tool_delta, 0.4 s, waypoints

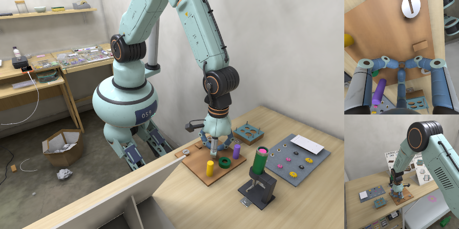R 125 471 509, 1 100 -1, 28 0 96, 16, tips 0 -16 132, 15 8 132, -14 8 133. Base. Camera 478, -2 53 85, 100 4 0

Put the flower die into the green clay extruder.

R497496471501500500485t500503498i495497497m505497497 B500500500
